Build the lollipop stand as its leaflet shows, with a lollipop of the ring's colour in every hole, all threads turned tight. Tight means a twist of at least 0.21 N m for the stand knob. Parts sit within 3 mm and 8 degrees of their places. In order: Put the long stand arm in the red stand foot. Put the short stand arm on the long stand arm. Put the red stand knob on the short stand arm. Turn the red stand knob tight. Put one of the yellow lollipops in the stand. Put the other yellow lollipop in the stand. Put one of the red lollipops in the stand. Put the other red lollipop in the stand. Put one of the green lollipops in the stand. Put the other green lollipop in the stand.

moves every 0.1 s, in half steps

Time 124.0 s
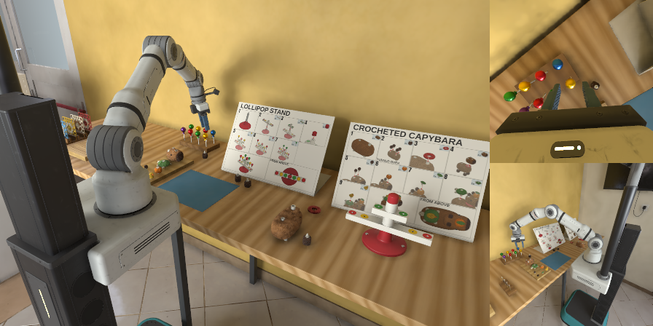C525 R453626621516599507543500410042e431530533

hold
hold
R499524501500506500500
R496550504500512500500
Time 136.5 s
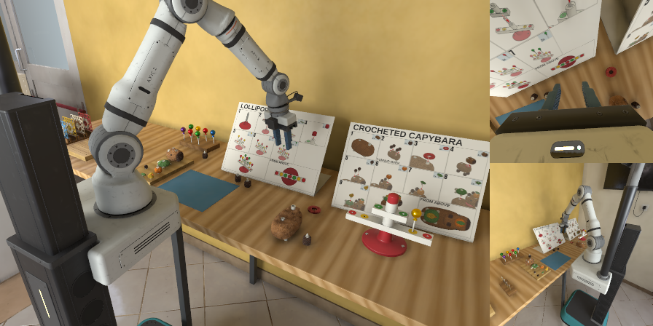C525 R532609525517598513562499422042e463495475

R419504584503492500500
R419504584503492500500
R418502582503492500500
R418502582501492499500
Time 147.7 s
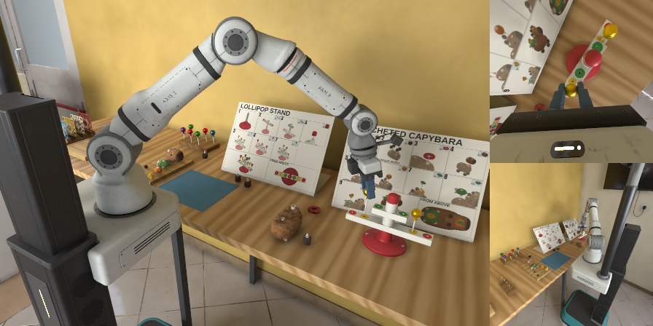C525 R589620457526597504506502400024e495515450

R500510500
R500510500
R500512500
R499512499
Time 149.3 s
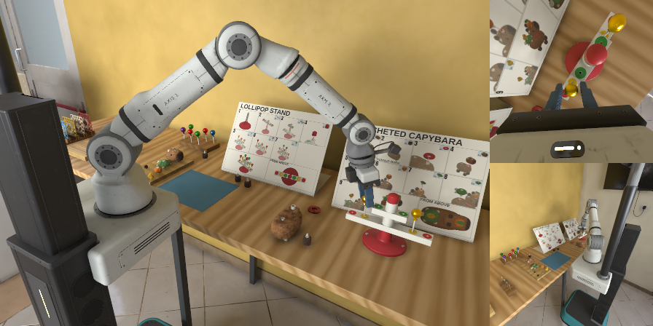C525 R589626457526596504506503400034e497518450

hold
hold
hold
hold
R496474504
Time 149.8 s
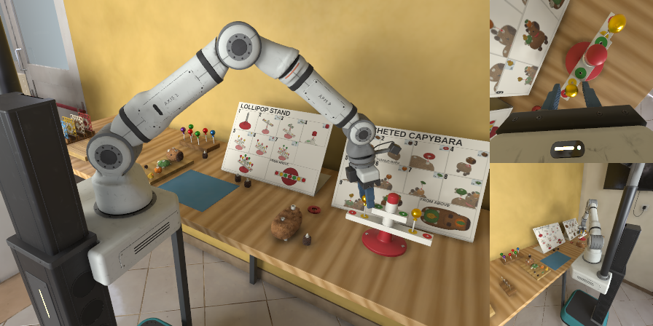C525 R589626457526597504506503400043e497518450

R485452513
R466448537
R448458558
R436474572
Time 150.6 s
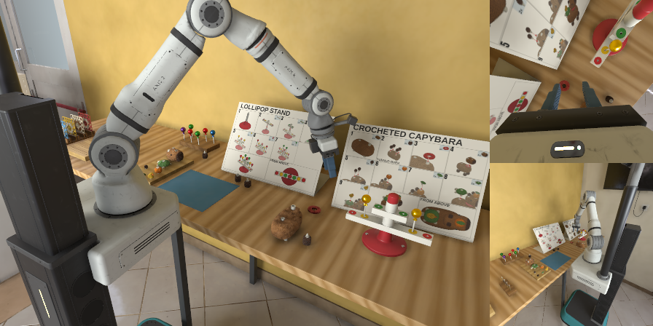C525 R565614483527596504506502400043e480502461

R430494577500500497500
R428494576500500497500
R430496577
R430496577500500497500
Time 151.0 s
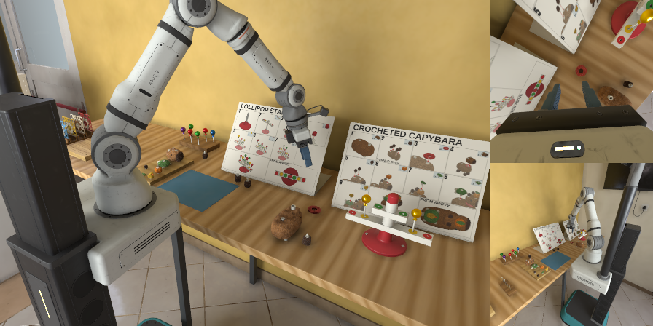C525 R550613500530595504506502400043e470496468

R430496577
R428494579500498497500
R430494577500498497500
R430494577500500497500
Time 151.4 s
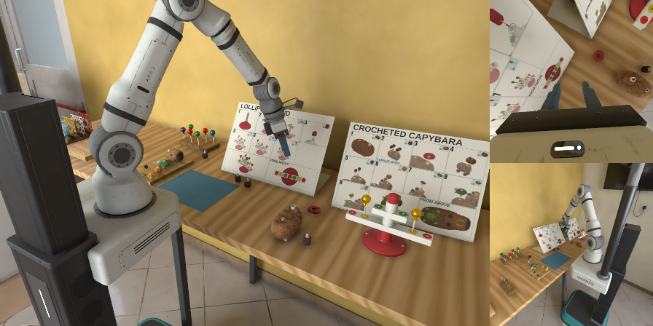C525 R534612517532595503507501400043e461493475

R430496577500500497500
R428496576
R428494576501500499500
R430494577502500496500
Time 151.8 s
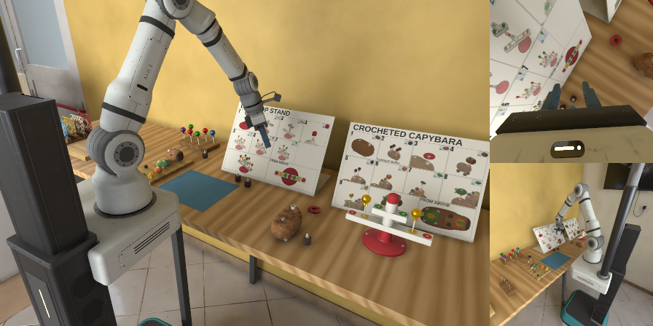C525 R519611534534594503506501400043e453492482

R430496577
R431496579500498497500
R430494577
R428494579500500497500
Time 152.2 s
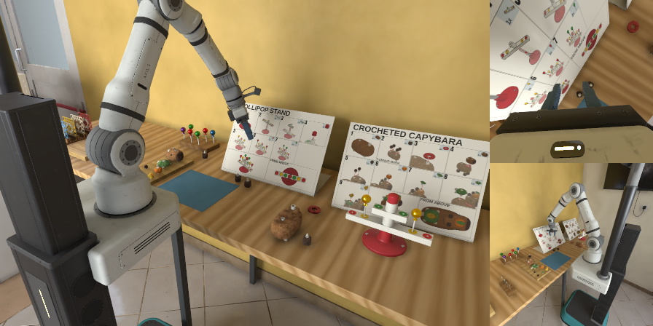C525 R503610552537593503507501400043e446493489

R430496577500500497500
R430496577500500497500
R430496577500500497500
R430496577500498497500
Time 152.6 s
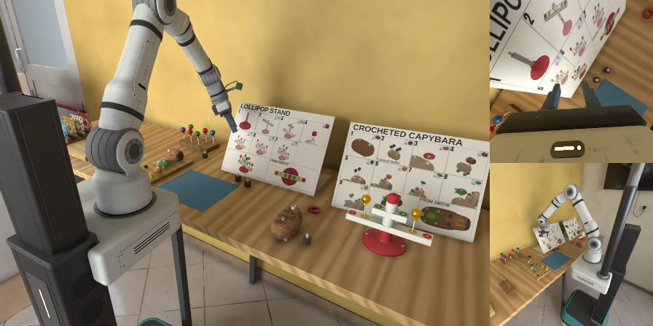C525 R490609567539592503507500400043e440496498

R431496579500498497500
R432498580500500497500
R437502582500500497500
R445510588502500496500
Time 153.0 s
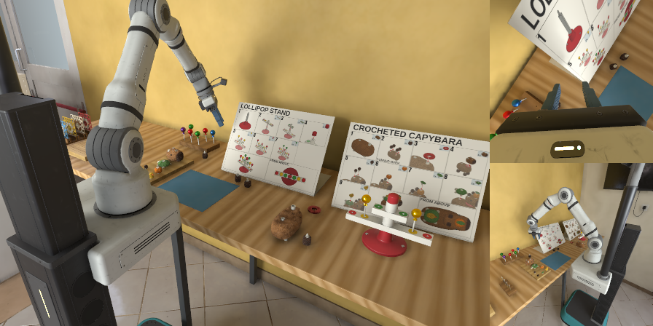C525 R474609587541591503507500400043e433502509

R450516591
R456522594500498497500
R460524593
R461524594500500497500
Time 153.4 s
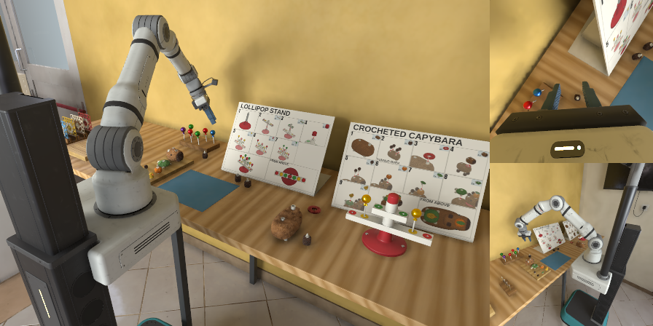C525 R464614607543590503507499400043e429515523

R461524594502500496500
R460524596
R460524593
R465526586501500499500
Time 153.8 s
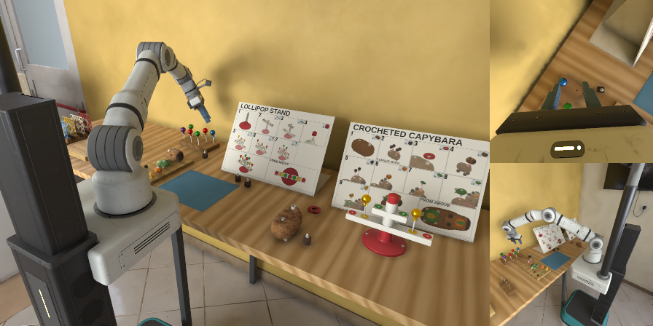C525 R456619628545589503507499400043e424536536

R468526581
R474528561
R484530539
R493520520
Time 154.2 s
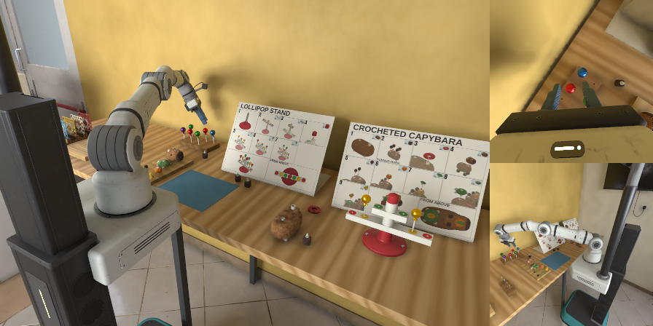C525 R451625639545589503507500400043e422561545

hold
hold
R500498500
hold
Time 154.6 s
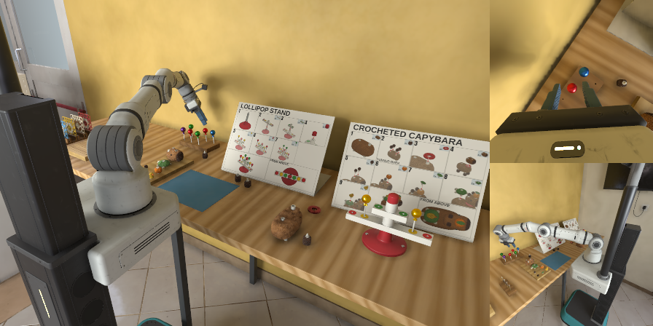C525 R451626640545589503507500400043e421564545

hold
R501518499
R503544500
R503556500
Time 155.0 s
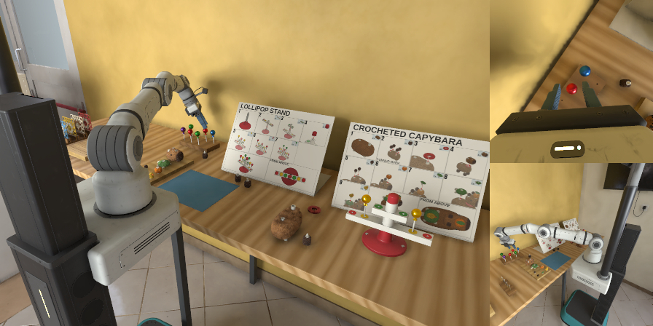C525 R451632640545589503507500400043e422566545

R501550501
R500530500
R500512500
hold
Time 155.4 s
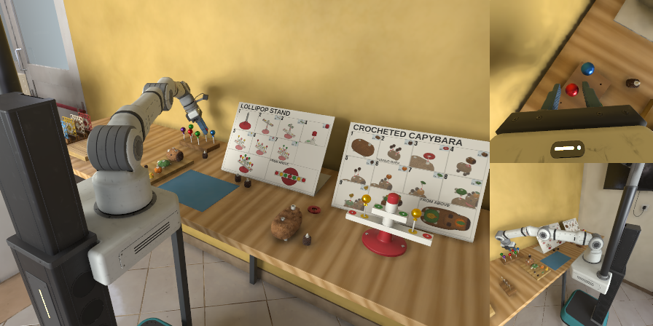C525 R451638640545589503507500400043e422571546

hold
R500500500500498500460
R500500500500498500460
R500498497500500500460
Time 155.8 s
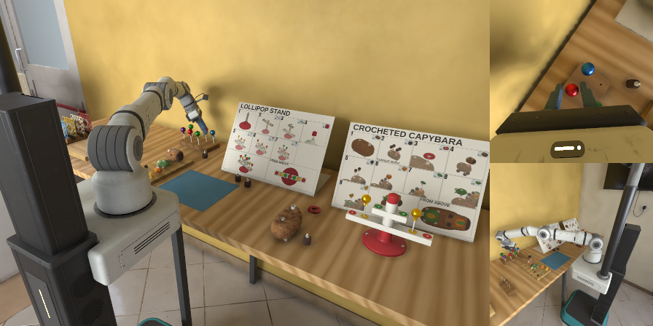C525 R451638640545589504508500400035e422570546

R499498499500500500465
hold
R500500500
hold
hold
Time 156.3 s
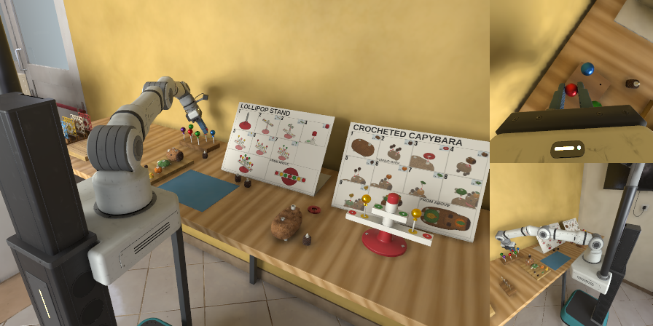C525 R451638640545589504508500400024e422570546

R500472500
R501442499
R502412490
R508402479
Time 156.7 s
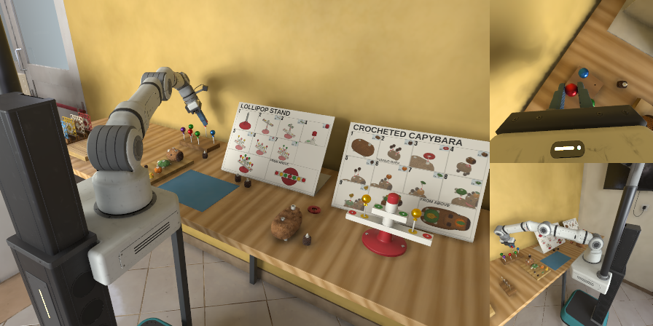C525 R452624639545589504508500400024e422561545

R516418458
R524448437
R529462425
R536468405
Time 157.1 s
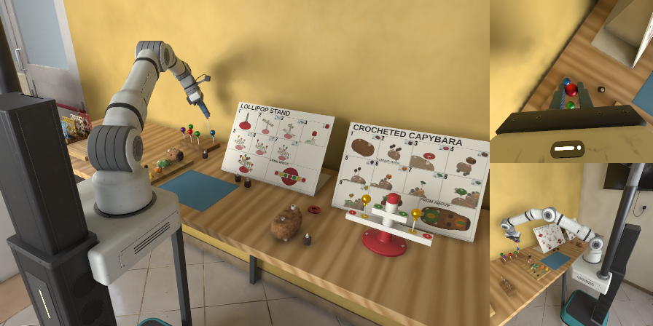C525 R456613627545589504509501400024e424535536

R544474387
R546478378
R547478376
R547478379
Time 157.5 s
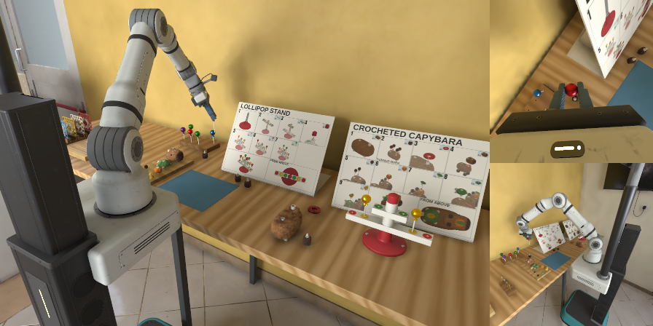C525 R467607599545589505508501400024e428511519

R547478379
R548478378
R550478379497502500500
R552480382
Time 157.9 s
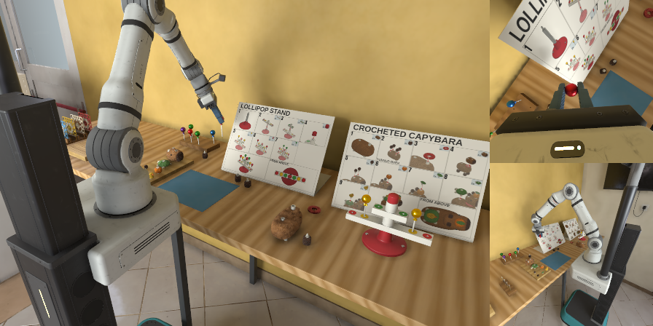C525 R476603575545589504508501400024e432496500

R558482385499502501500
R572484394
R584486402
R592490408499504499500
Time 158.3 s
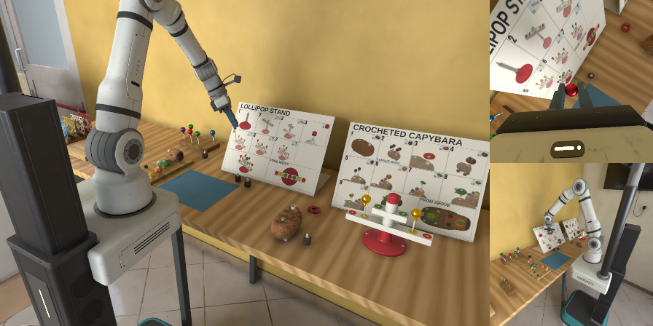C525 R491600552544589504507500400024e436488485

R596490413
R598490414499502501500
R598490414
R598492414
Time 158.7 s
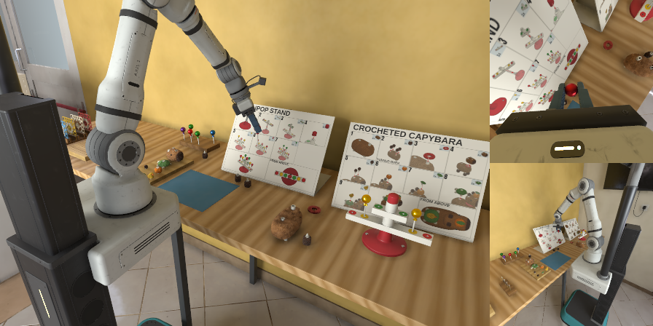C525 R512598533544590503506500400024e442486475

R598492414499502499500
R599490416
R599490416500502500500
R599490416
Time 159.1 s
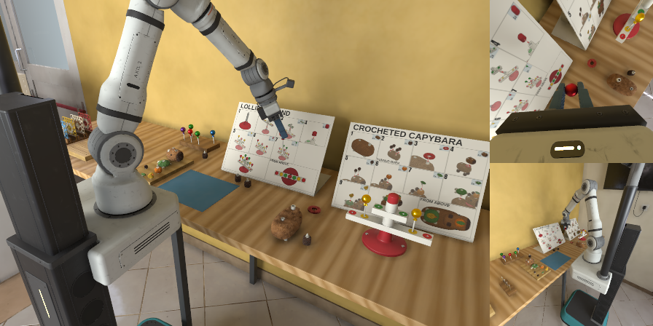C525 R536596511544590502505500400024e449486469

R599492416500502500500
R599492416
R600490414497502500500
R599490413
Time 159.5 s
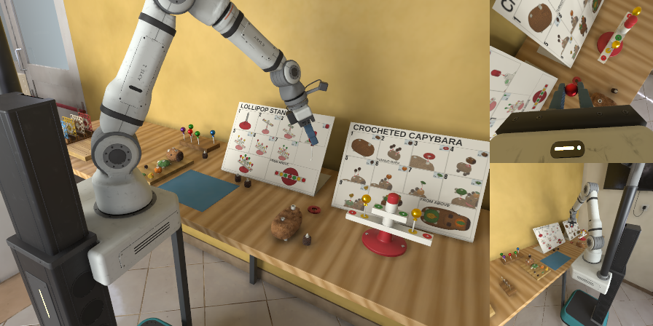C525 R558594492543590501504499400024e459489463

R598492414500502500500
R599492416
R600490414500502500500
R598490414
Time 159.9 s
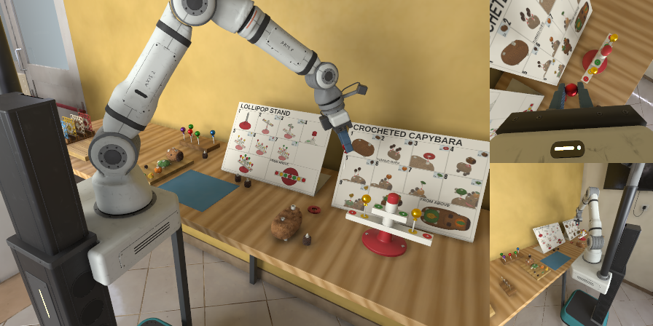C525 R579592473543590501503500400024e471495457

R598492414499502499500
R598492414
R598492414500502500500
R598490414500502500500
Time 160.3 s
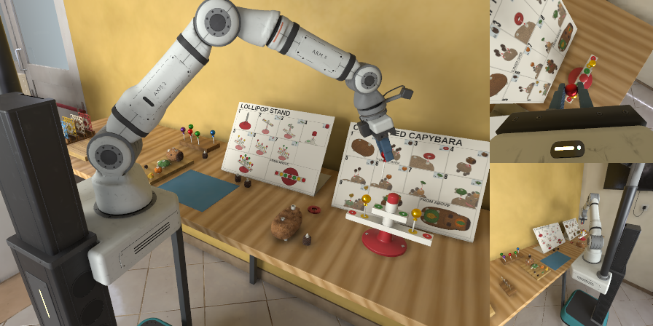C525 R597590457542591500502500400024e486505450

R598492414
R599498416499502499500
R594512420
R571552438
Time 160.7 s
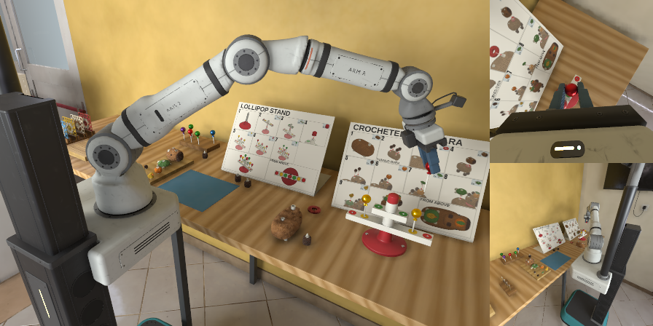C525 R620592436542591500500499400024e502524442

R544592460
R522606483
R507602496
R499580501
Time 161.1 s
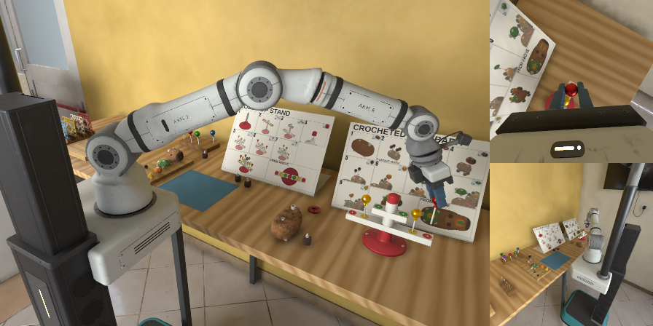C525 R625614433543590499500499400024e509538439

R497556503
R499528501
hold
hold
hold
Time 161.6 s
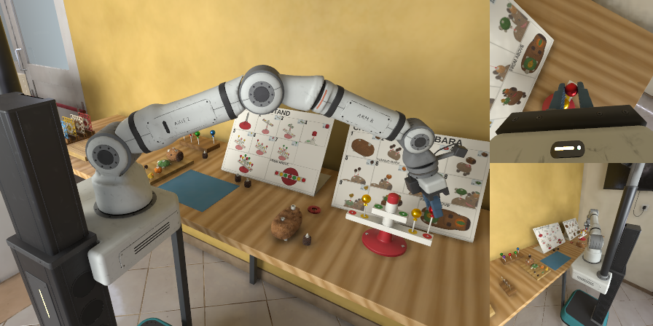C525 R624619433543590499500499400024e510541439

R500502500
R500506500
R499508501
R499510501
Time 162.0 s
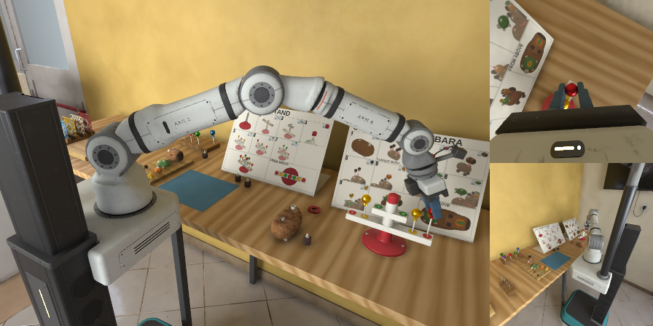C525 R624621433543590499500499400024e510541439

R500510500
R500510500
R500508500
R497508500
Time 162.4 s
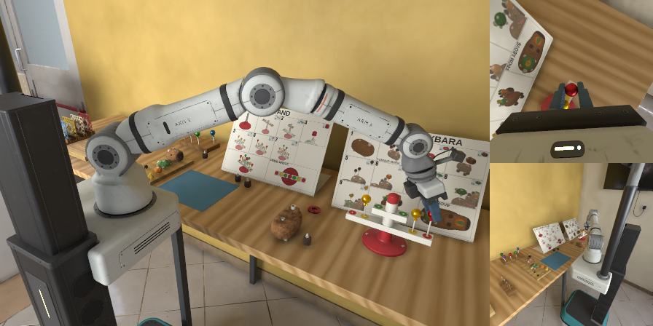C525 R624623433543590499500499400024e511542439

R497510500
R497510500
R497510500
R497510500500500500500
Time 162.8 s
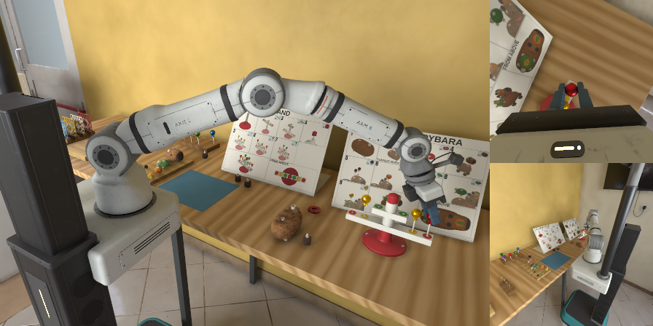C525 R624625433544590499500499400024e511542439

hold
R497502500
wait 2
R500502500501500501518
hold
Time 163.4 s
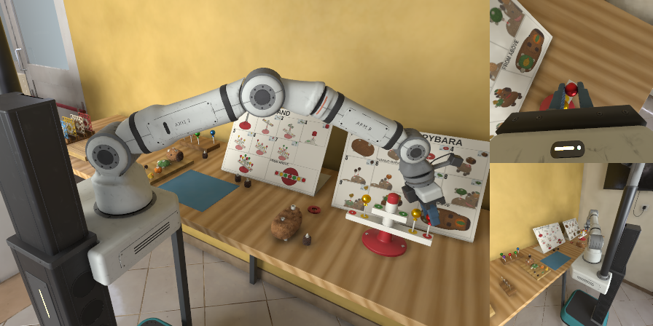C525 R624625433544590500500500400024e511542439

hold
hold
hold
hold
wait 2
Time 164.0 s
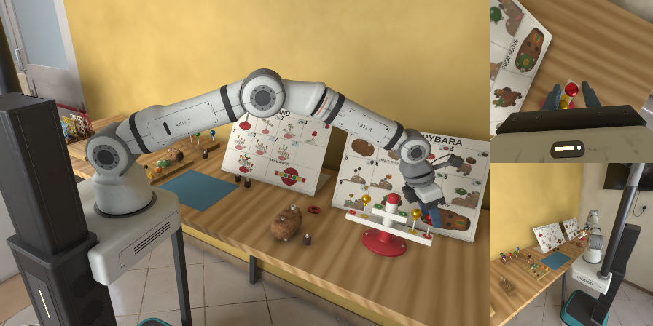C525 R624626433543590500500500400042e511543439

R499474501
R494446505
R476426524
R455430546
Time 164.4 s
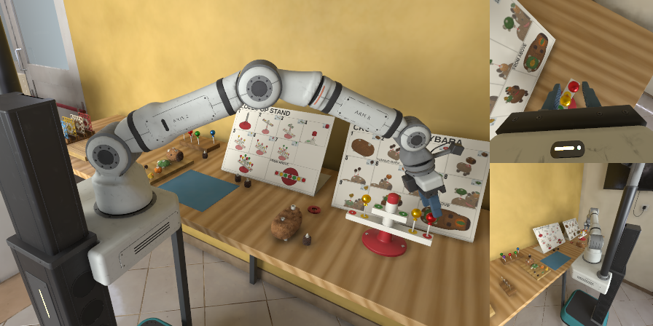C525 R622616435544590500500500400042e508535440

R436448566
R424474580499502501500
R419488584500506503500
R418490585501510504500
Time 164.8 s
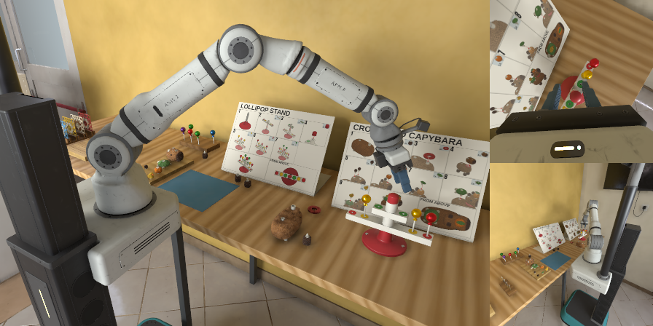C525 R607609451543590499498499400042e497517449

R418490585503512506500
R418490585504514507500
R418492585504516507500
R418490585504516507500
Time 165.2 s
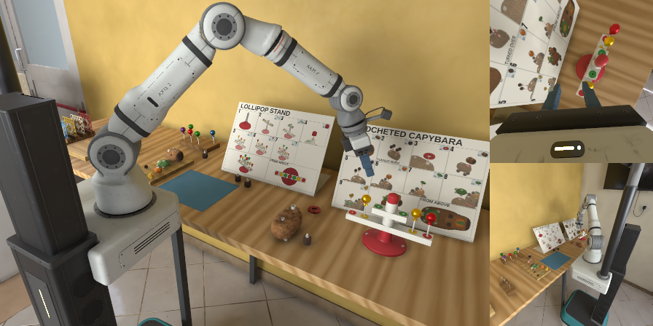C525 R589607470539592496488501401042e486507458

R417490587505516506500
R417490587505516506500
R417490584504514507500
R417490584504514507500
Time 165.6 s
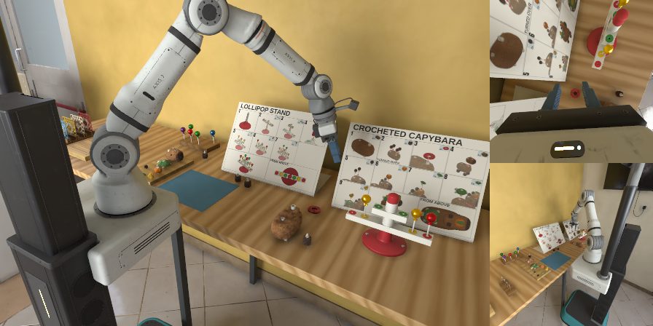C525 R571604489535594495476504403042e476500466

R418492585504516507500
R418492585504516507500
R418490585504516507500
R417490587504516507500
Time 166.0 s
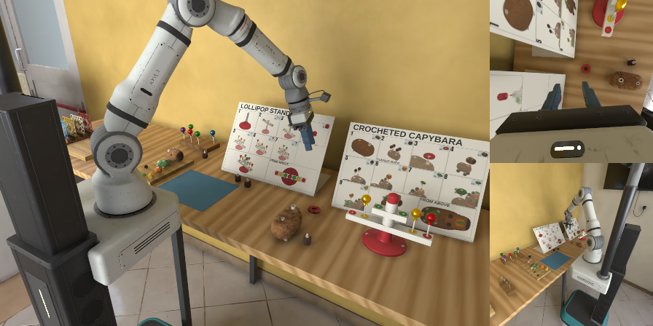C525 R555603506531595494466505406042e467496473

R417490587503514506500
R418492585503514506500
R418492585504516507500
R418490585504516507500
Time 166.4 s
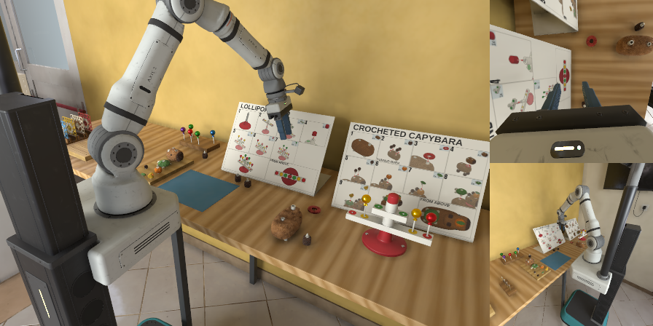C525 R534601527525597493453505412042e459495481

R418490585505514506500
R418490585505514506500
R418490588504516507500
R418492588504516507500
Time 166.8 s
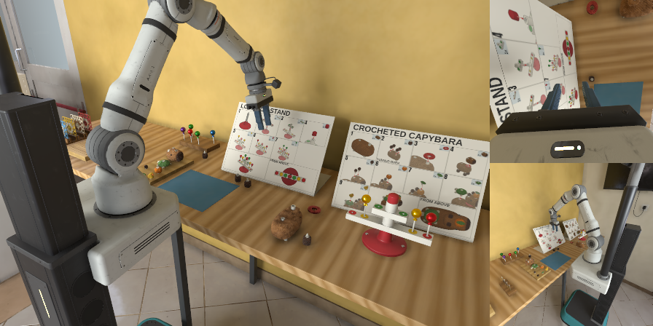C525 R516598546520598493443506418042e453495488

R418492588504516507500
R418492585505516506500
R418490585505514506500
R417492587504514507500
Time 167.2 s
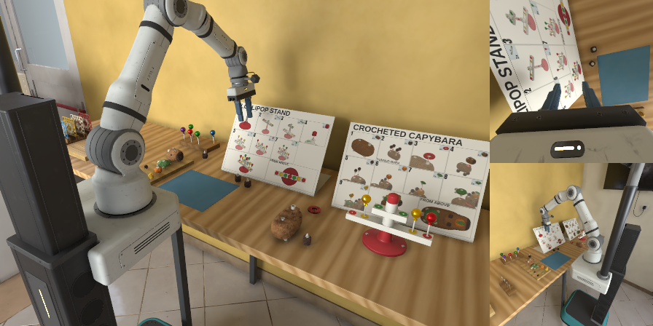C525 R498597565515599494434505425042e448498497

R417494587504516507500
R418496585504516507500
R418506585505514506500
R419518587504514504500
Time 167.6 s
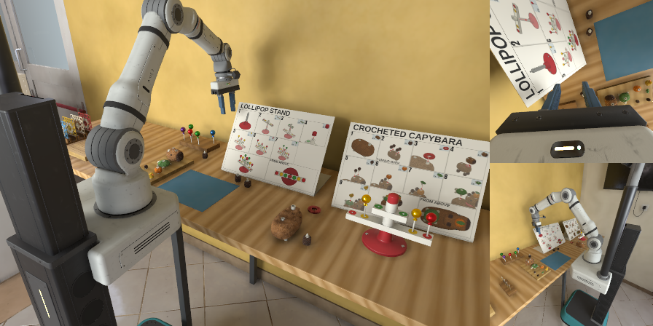C525 R480596584510599495425504434042e443503507

R419530584503516506500
R422540581504516507500
R424544580505516506500
R424544580505516506500
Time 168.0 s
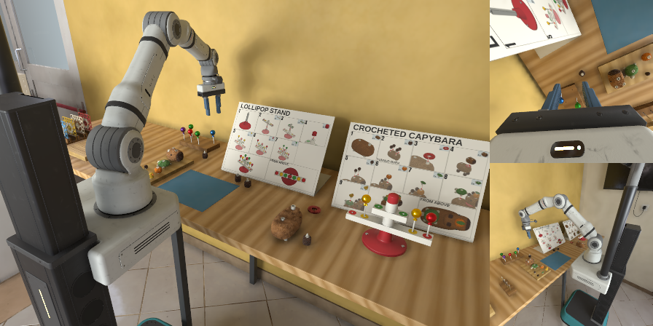C525 R463604602505600496418502443042e438514520

R422544581505514506500
R424544583505514506500
R424544583504512504500
R425546579503508503500
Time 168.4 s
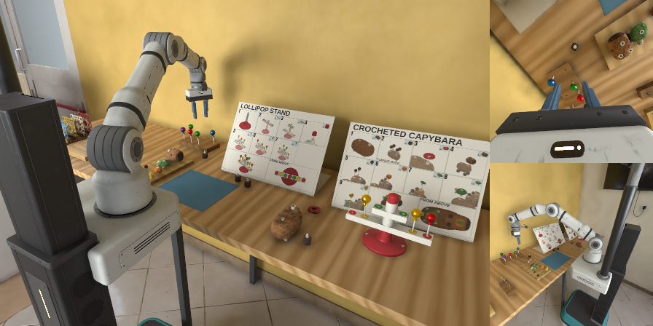C525 R446613620501600499412500452042e432530532

R430546574
R439544566
R457542547
R475536529
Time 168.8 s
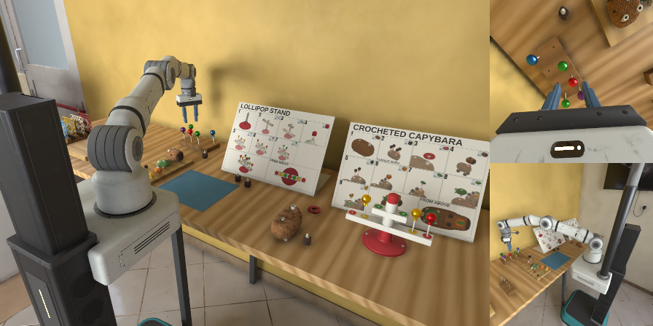C525 R433623634500600499411500454042e426553543

R489520512
hold
hold
hold
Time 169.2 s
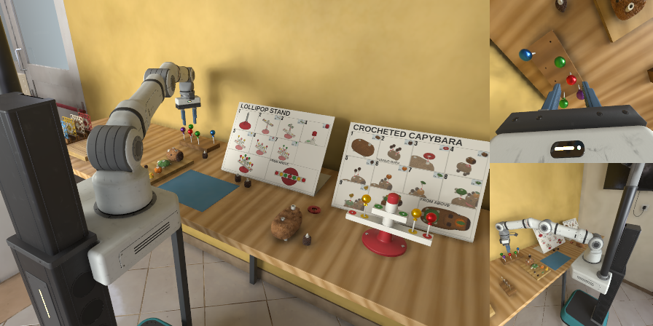C525 R432626636500600499411500454042e425558544

R499524501
R499548501501502501500
R499556501
R500546500
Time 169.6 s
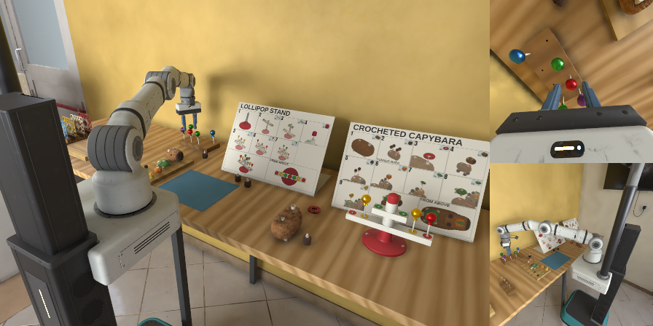C525 R431633636499600500411499454042e425561544

R499528499
hold
hold
hold
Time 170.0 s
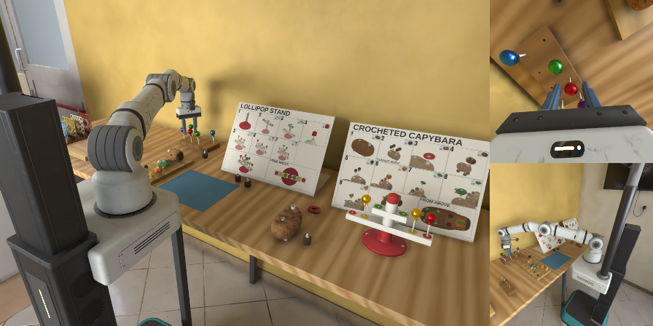C525 R431638636499600500411499454042e425563545

hold
R500500500500500500460
R500498500500500500460
R500498500500500500460
hold
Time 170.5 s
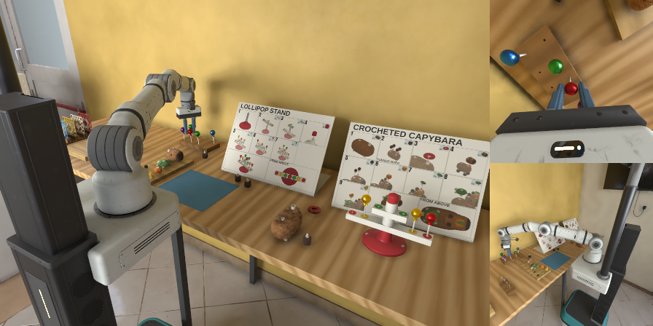C525 R431638636499600500411499454025e425563545

hold
hold
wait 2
R500474500
R501446499
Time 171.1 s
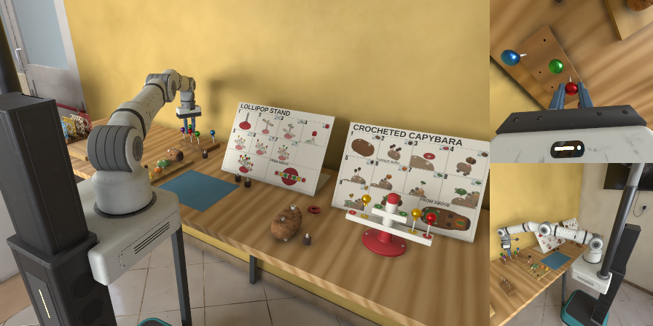C525 R431636636499600500411499454024e425562545

R505420493
R508408485
R520414463
R534432437
